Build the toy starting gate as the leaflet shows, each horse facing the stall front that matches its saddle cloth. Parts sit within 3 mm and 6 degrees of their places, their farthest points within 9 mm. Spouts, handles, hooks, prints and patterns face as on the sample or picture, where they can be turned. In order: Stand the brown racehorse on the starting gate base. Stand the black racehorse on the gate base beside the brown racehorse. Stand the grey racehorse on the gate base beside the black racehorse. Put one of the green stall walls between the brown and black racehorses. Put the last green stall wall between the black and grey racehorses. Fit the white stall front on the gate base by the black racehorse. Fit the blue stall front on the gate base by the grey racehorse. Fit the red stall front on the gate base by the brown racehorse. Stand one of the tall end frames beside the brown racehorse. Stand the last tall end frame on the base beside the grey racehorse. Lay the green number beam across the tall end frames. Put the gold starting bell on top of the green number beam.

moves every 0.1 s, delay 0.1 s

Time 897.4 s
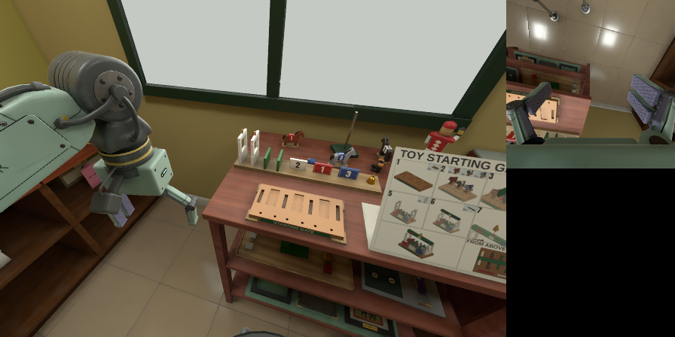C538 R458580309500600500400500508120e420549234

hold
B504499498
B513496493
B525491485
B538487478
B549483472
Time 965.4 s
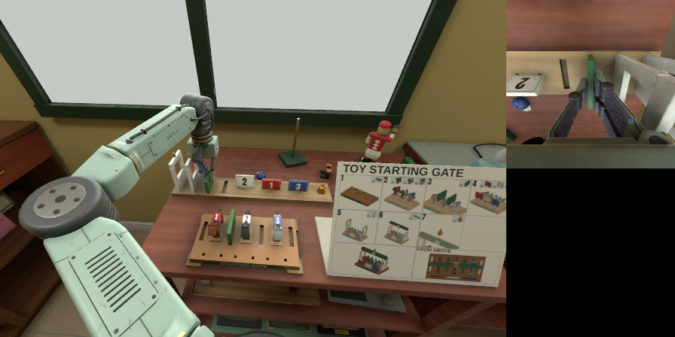C538 R465615384500600500400500508009e434563300

R506463493
R515462485e502479493
R525468477e500479490
R535476472e499483490
R540485470e499488492
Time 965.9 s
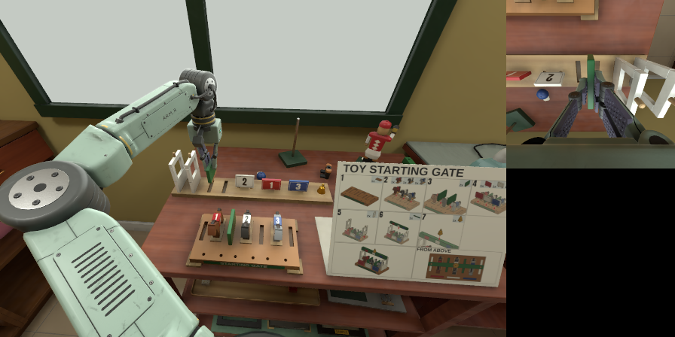C538 R471598379499600501400499508009e435554297

R544492469e500491494
R544495468e501492496
R544496466e502492497
R541497464e501492496
R537498460e500492494
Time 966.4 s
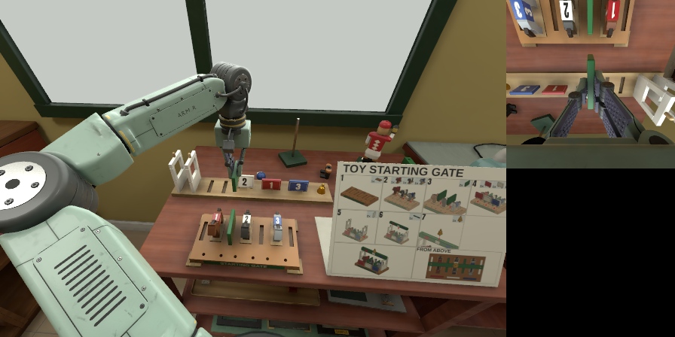C538 R492593362499600501400499508009e435548294

R533500456e498492492
R525508455e494497489
R517516457e491502488
R510525466e490508490
R505531477e491511494
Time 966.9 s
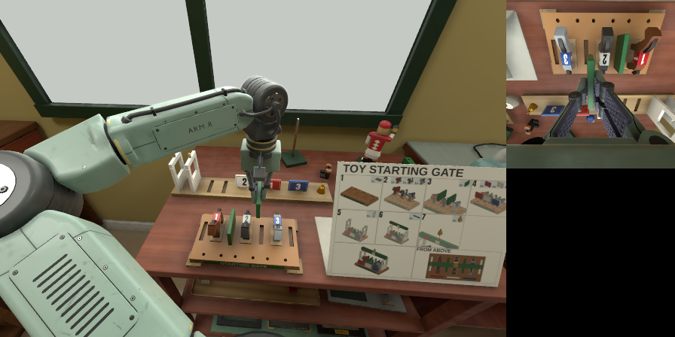C538 R507595342499600501400499508009e433545289

R502531487499500499500e493511497
R500524495
R500514498
hold
hold
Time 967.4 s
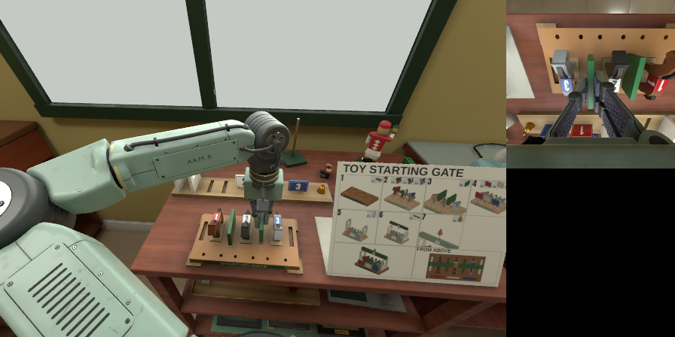C538 R509609333500600500400500508009e431550288

hold
R500501500
R500503500
R500505500500500501500
R500506501
R500506501501500501500
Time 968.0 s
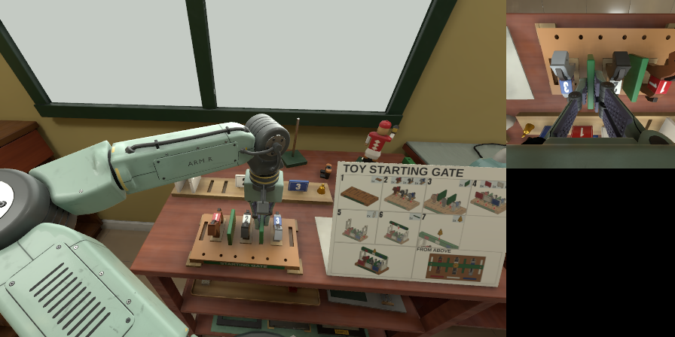C538 R509610333499600500400499508009e431550288

R500506500
R500505500
R500505500
R500505500
R500507500
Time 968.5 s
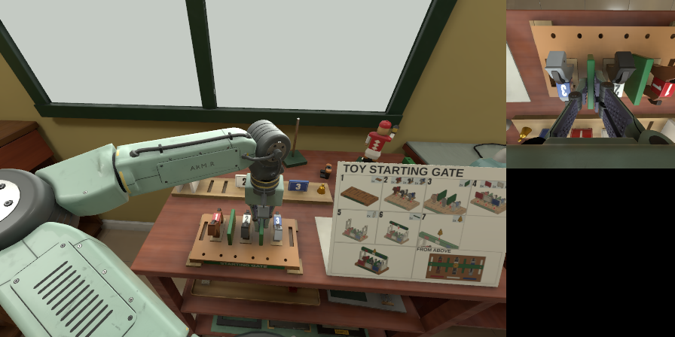C538 R509613333499600501400499508009e431551289

R500509500
R500510500
R500511500
R500513500
R500514500
